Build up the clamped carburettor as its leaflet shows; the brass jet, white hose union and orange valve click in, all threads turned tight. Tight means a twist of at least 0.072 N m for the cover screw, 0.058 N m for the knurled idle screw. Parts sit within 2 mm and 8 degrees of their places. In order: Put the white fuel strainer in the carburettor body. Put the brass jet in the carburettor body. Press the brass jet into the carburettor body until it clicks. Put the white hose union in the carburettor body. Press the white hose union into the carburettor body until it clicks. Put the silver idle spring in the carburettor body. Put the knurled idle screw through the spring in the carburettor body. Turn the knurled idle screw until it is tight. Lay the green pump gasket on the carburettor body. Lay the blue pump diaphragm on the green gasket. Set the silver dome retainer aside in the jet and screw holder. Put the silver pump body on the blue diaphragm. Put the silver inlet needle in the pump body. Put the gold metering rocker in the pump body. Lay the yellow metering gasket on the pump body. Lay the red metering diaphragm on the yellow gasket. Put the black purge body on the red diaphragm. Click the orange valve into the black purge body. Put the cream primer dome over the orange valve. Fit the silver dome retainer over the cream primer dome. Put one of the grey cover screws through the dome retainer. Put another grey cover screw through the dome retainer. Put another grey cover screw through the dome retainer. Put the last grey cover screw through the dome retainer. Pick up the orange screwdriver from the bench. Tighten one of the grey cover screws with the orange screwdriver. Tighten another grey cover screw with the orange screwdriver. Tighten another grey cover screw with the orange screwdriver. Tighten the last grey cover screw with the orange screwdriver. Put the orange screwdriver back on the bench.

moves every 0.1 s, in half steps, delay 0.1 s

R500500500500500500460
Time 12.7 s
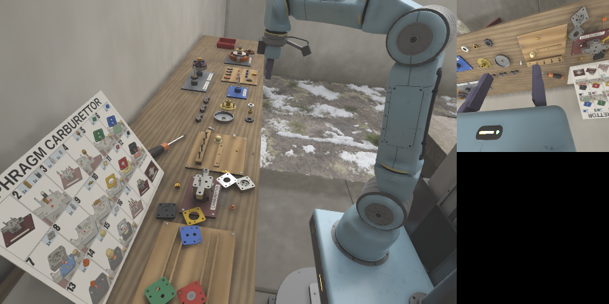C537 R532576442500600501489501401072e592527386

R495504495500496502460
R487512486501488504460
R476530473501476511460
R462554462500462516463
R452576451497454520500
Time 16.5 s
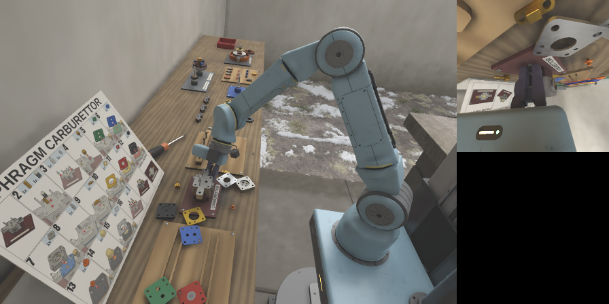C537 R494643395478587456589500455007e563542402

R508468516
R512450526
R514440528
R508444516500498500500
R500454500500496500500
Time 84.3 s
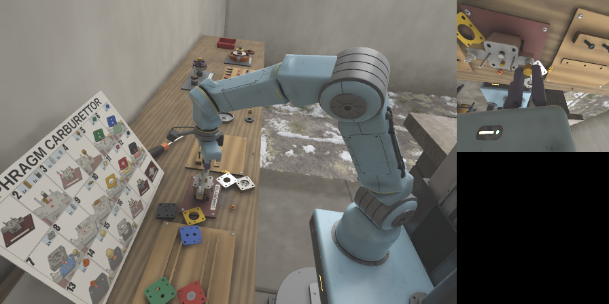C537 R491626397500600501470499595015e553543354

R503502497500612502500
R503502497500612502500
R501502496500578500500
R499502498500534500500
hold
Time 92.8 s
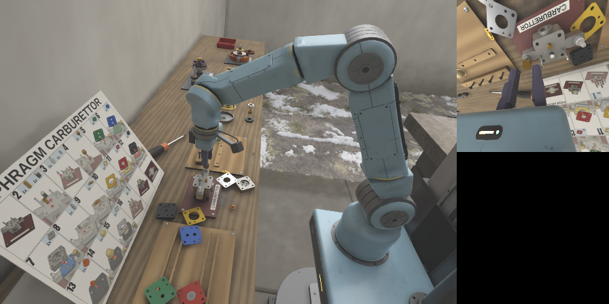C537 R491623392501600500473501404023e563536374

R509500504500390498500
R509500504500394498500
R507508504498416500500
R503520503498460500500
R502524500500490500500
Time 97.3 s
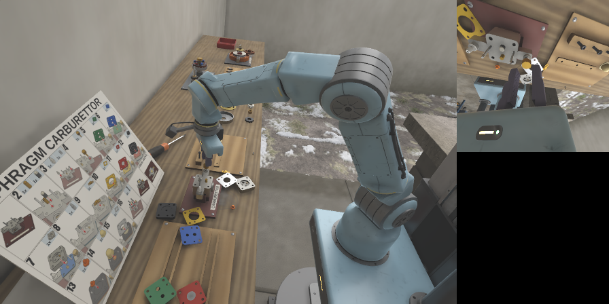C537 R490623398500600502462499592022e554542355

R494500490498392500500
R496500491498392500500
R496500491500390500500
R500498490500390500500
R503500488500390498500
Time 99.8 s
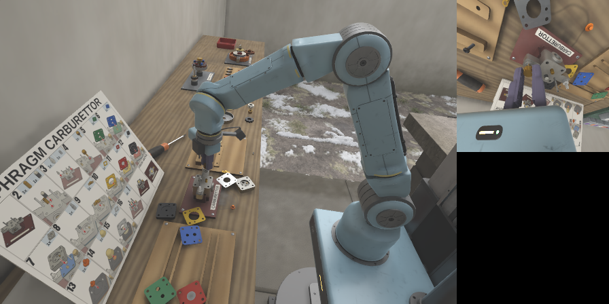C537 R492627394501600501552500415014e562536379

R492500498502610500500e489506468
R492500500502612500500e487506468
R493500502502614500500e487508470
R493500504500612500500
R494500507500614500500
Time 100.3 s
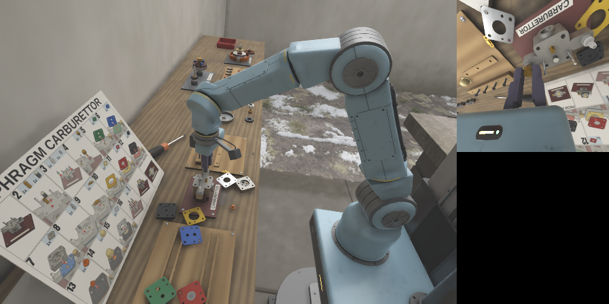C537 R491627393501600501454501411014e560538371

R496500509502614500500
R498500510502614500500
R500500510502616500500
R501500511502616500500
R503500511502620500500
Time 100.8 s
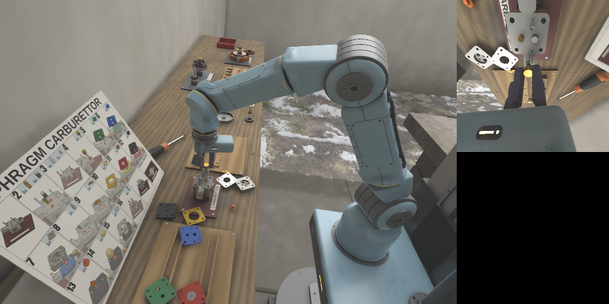C537 R489627394500600501401500487014e556540364

R506500510500620500500
R508500510500620500500e482518456
R508502508500620500500
R509502504502620499500
R508502502502620500500
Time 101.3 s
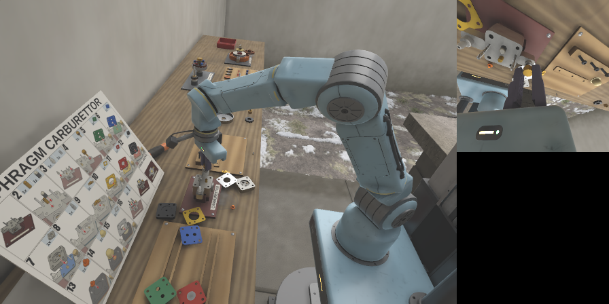C537 R490627397500600501445499583015e552544353

R508502500502620500500
R509502498500620500500
R507502498500618500500
R505502497502604500500
R502502499502560500500
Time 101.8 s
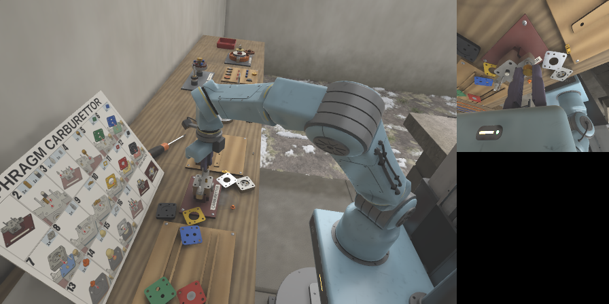C537 R493627396501600501560499580015e547553340

R500502500500520500500
hold
hold
R500502500500500500510
R500502500500500500507
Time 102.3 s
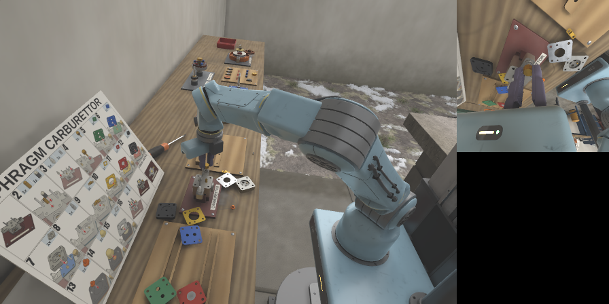C537 R493627396501600501579499561014e545556336

hold
hold
R500500500
hold
R502498500
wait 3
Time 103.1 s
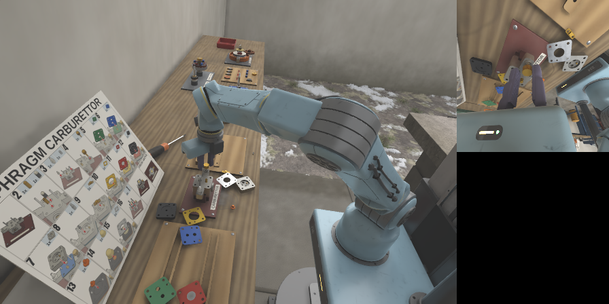C537 R493627396501600501579499561021e545556336

R500484500
R499470498500498500536
R497474489500492500500
R492484473500484500500
R485496451500470498500
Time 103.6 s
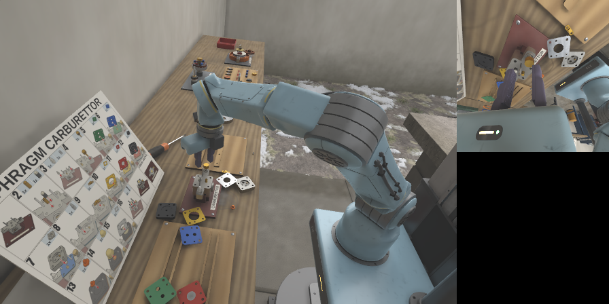C537 R493622395501600501576499565035e547554337

R480506431500458498500
R476514414500450500500
R474514407500446500500
R473514409500444500500
R463518382494442500500
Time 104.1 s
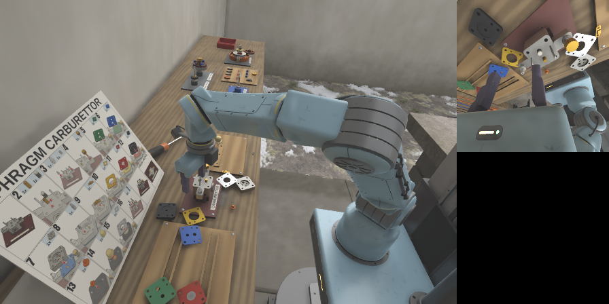C537 R488624380502600505544495590057e552553331

R496502491502500500500 B500500500
R495504488500502500500 B500500500
hold
hold
hold
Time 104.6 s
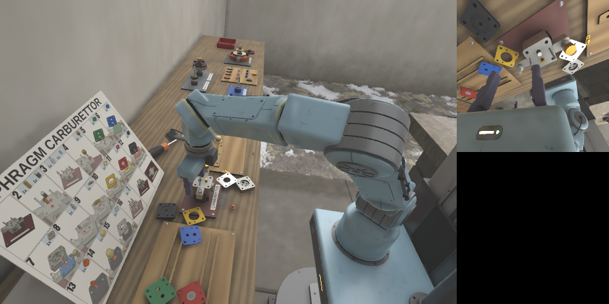C537 R488624380504599511535489593057e552553330

R495502486
R495502488
R496502491
R498502493
R499502496
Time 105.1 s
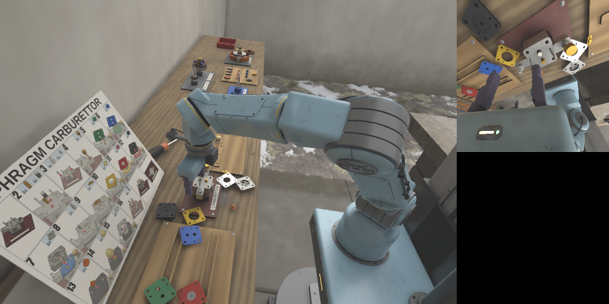C537 R488624380503600509535490593057e552552331

R499502498
R500502500
hold
R501496502498502501500
R501490504496502501500
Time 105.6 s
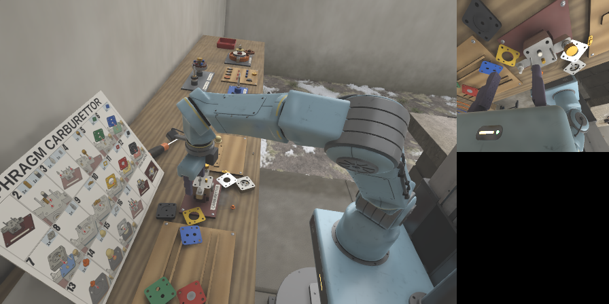C537 R488624380503600508535491593057e553552331

R501480502491502502500
R500474500488500505500
R500478500491500504500
hold
hold
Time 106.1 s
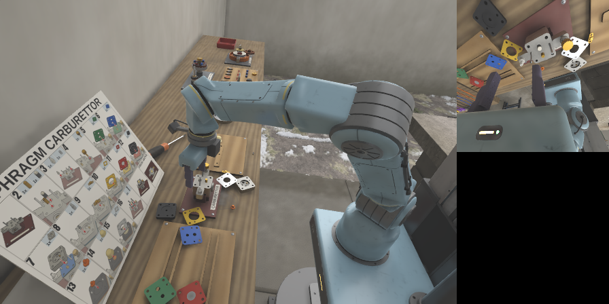C537 R489618380500600501536499593057e555549335

hold
R497498487500494500500
R491498469500484500500
R485506445500472500500
R480516425500462500500
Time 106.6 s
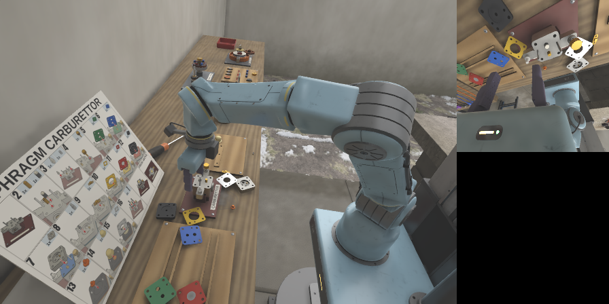C537 R487618376500600501528499596057e555548335

R475522411500456500500
R471524400500450500500
R470524398500448500500
R470524396500448500500
R470526398500448500500
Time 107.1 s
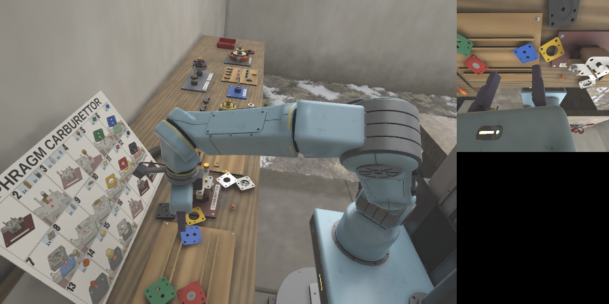C537 R481624353500600501489499599057e556551328

R470526398500448500500
R471524400500448500500
R474524407500452500500
R478526422498460500500
R485526445500472500500
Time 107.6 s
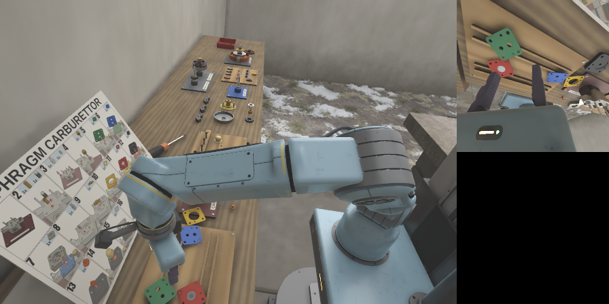C537 R472631323500600501441499580057e552559321

R491526471500486500500
R497526487500494502500
R498516500
R500504500
hold
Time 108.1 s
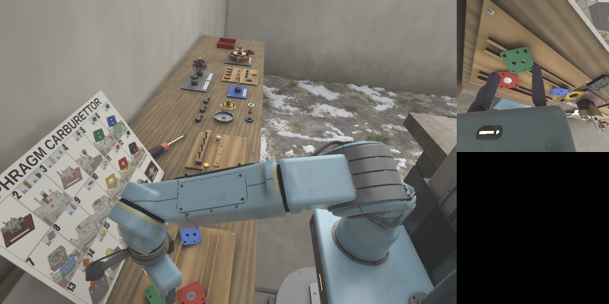C537 R471637318500600501433499574057e549563319

hold
R500512502
R500524502498502500500
R500528502
R500522502500500500500
R500516498
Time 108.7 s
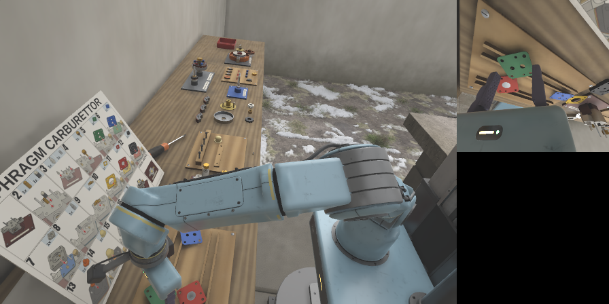C537 R470641318500600501433500575057e548565318

R501510496
R502504499
hold
hold
R500500500500500500490
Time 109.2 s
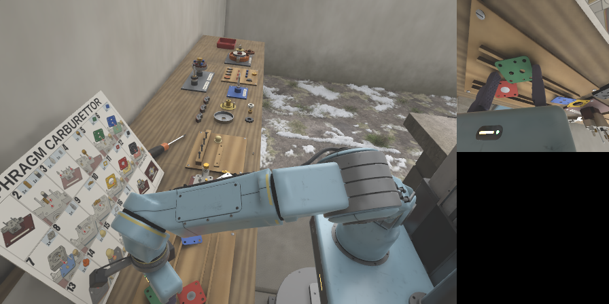C537 R471644318500600501433499574057e548566318

hold
hold
hold
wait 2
R500486500500500500497
R499472504500498500497
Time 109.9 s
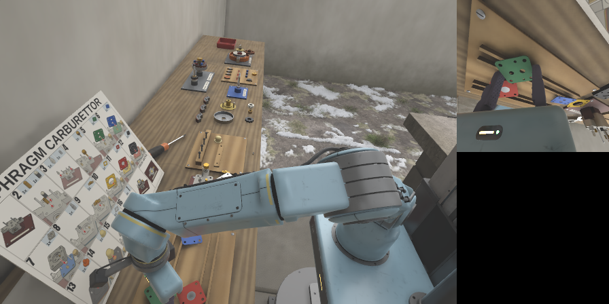C537 R471644318500600501433499574050e548566318

R503466521500494500497
R509468546500486500497
R515464574500478500497
R520464594500472500500
R521462606500468500500
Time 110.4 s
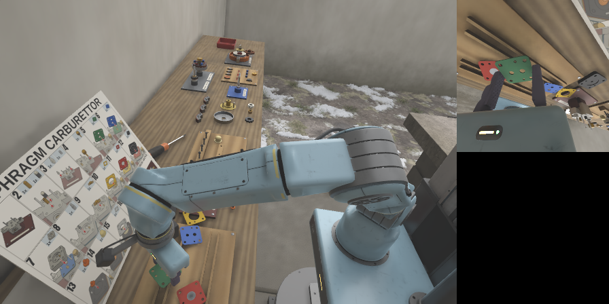C537 R473635327500600501426499567050e550558324

R522462611500466500500
R521462606500466500500
R521462608500466500500
R522462609500466498500
R522462609500466498500
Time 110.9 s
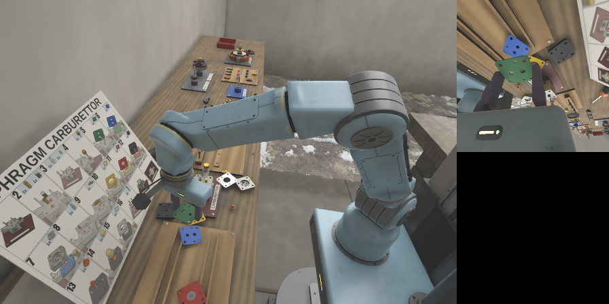C537 R478625356499600500409499541050e554546342

R520464602502468500500
R518470593502472500500
R513486571500478500500
R509504548500486500500
R504520524500492500500
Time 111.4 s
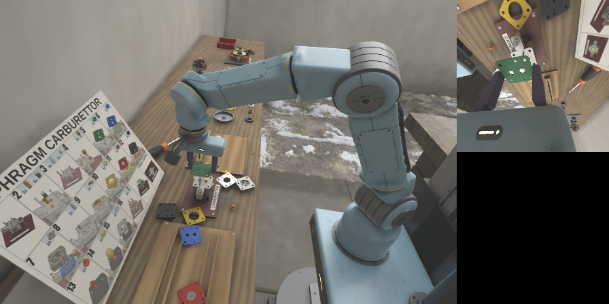C537 R483617382500600501401500514050e557540356

R502528509
R500522502
hold
hold
hold
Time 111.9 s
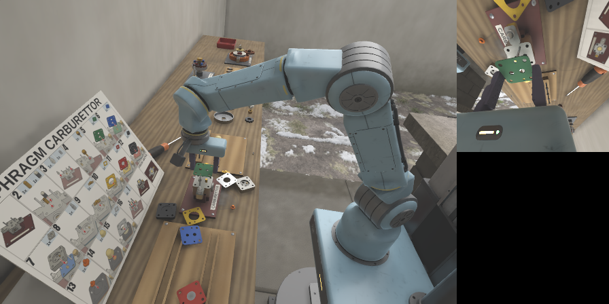C537 R484621385500600501401500511050e556541358

hold
R498502500
R498504501
R500506502
R500506502
R500506500
R500506500
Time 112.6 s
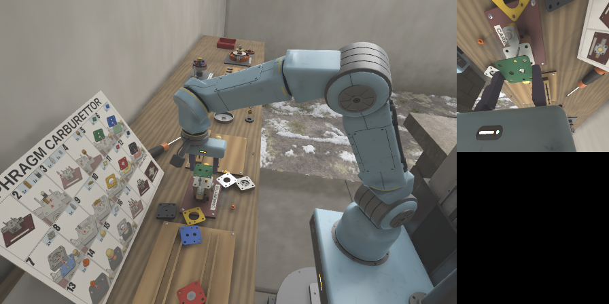C537 R484622385500600501401500511050e555541358

R500504500
R500506500
R500508500
R500510500
R500510500
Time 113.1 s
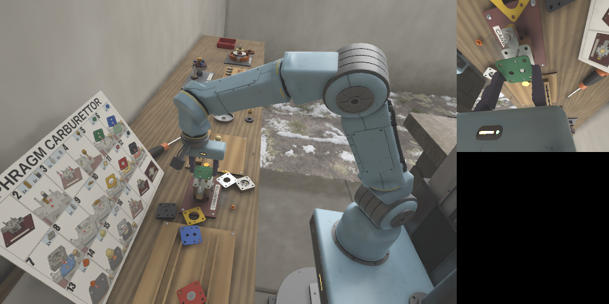C537 R484624385500600501401500511050e555542358

R500512500
R500512500
R500510500
R500510500
R500512500
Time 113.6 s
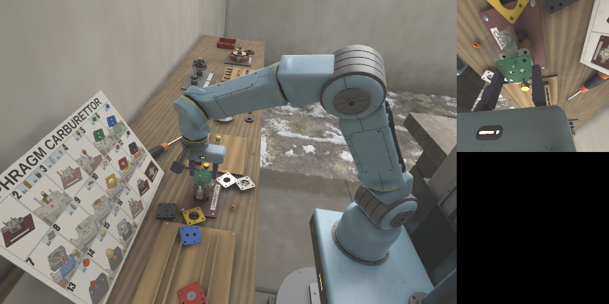C537 R484627385500600501401500511050e554543358

R500510500500502498500
R500508500
R500506500500500500500
R500506500
R500508500
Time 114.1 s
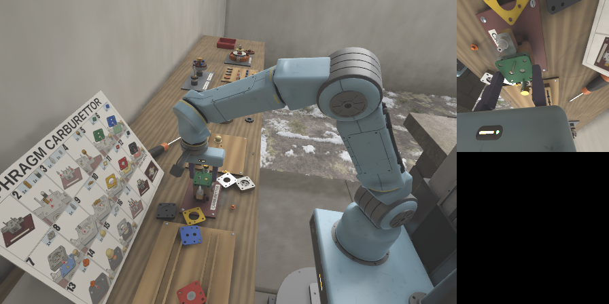C537 R484630385501600501401500511050e552544357

R500510500
R500506500
hold
hold
R500500500500500500506
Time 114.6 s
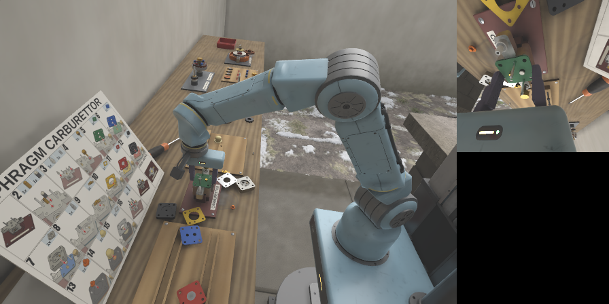C537 R484631385500600501401500511050e552544357

hold
hold
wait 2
R498498501
hold
hold
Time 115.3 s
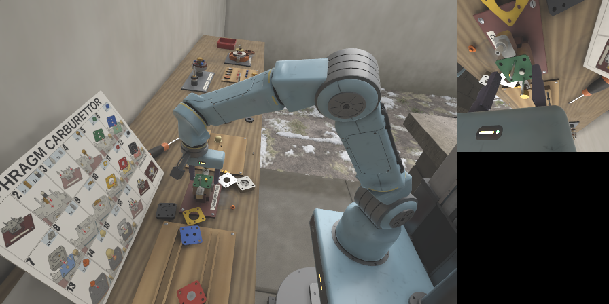C537 R484631385500600501401500511056e552544357

hold
R500484500
R499468496500498500497
R499472481501494502497
R497488462503488505500
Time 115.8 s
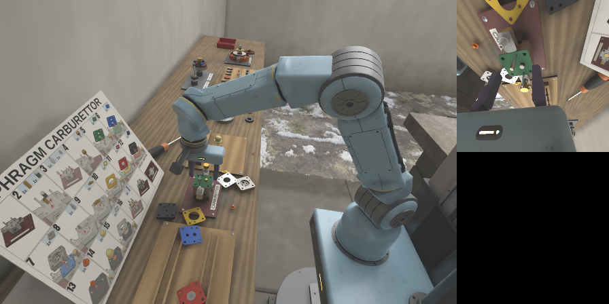C537 R483627385500600501401500510053e553543358

R496504433504480509500
R495514410505472512500
R492520393507464514500
R492522391505464514500
R493522403503470513500
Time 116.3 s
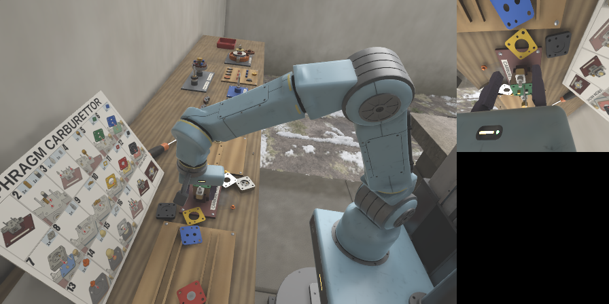C537 R482629363490599504402490485053e558541350

R494522426501476511500
R494526459500486506500
R494528482501494502500
R497518497
hold
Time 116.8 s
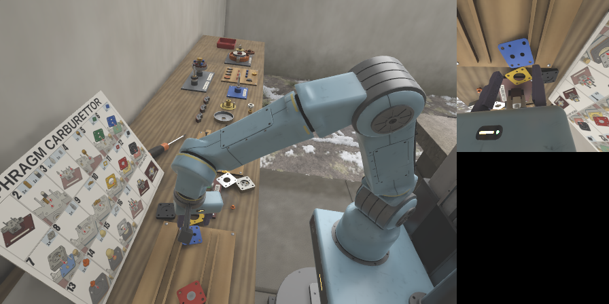C537 R480636349483598504406485471053e559542344

hold
R498500500
R498502500
R498512501
R496524501498500500500
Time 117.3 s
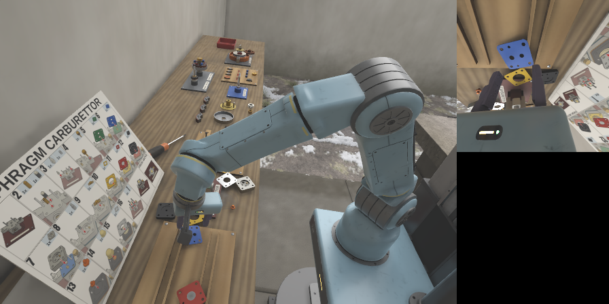C537 R480636349483598504406484471053e559543344

R494526500
R496522501
R498516500
R500510500
hold
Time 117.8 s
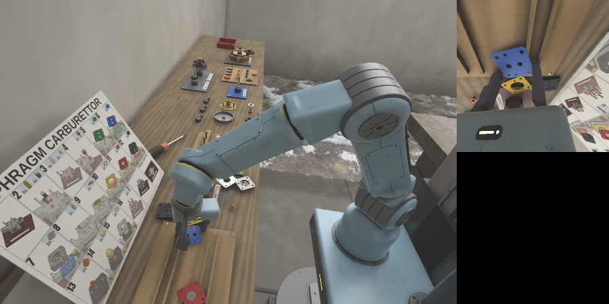C537 R479642349483598503406484471053e555545343

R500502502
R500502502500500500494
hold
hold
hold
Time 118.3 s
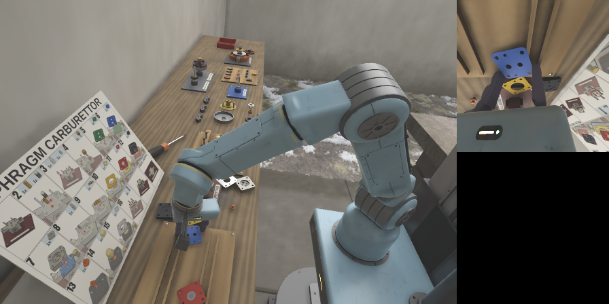C537 R479642350483599503406485471050e555545343

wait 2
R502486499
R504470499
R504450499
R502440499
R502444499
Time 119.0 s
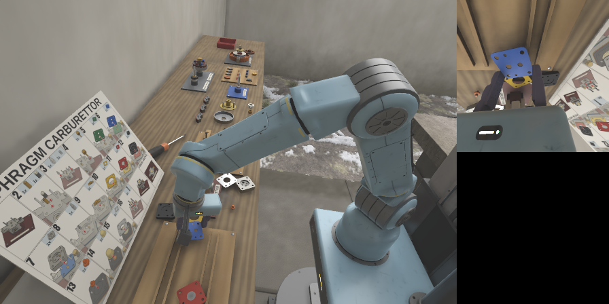C537 R480636350483598503406484471050e558543344

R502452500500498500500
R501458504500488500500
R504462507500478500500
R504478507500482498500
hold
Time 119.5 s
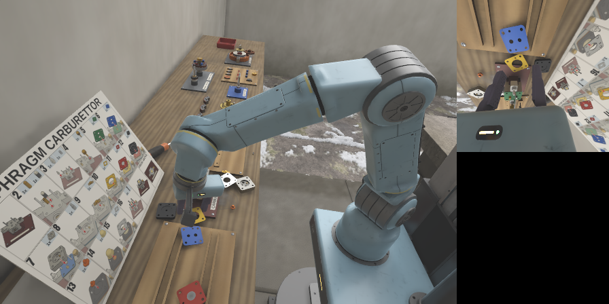C537 R480623350483598501408484463047e564538348

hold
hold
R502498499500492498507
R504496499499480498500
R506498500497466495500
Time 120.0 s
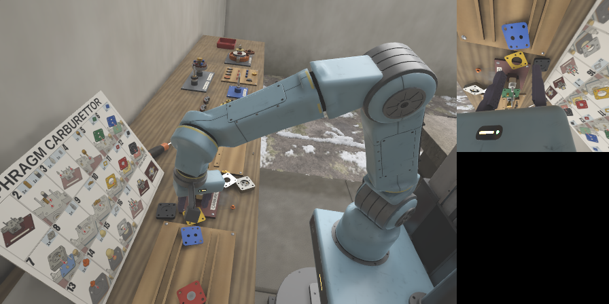C537 R481622350484599501410486458047e564538349

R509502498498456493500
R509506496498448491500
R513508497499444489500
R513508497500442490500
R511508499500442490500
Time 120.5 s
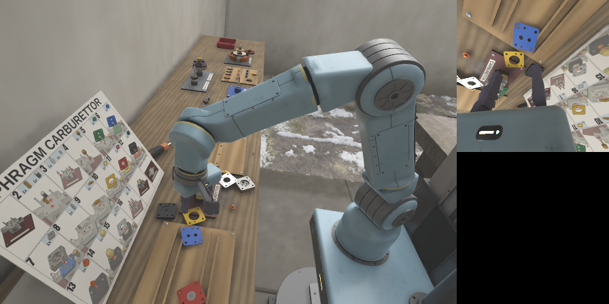C537 R483623350493600494434490425054e562538354

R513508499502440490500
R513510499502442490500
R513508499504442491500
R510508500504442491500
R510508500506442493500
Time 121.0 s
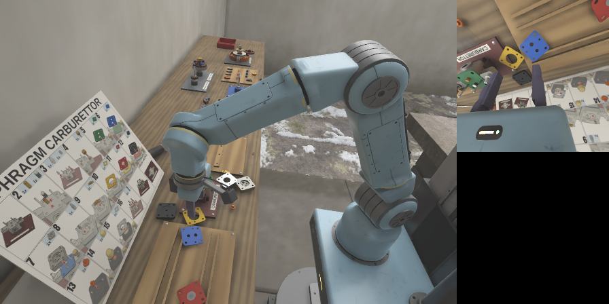C537 R487625350505600496483497402054e558540357

R512508501506444493500
R512508501508446494500
R510508502508448494500
R508508502507446496500
R508508502509446496500
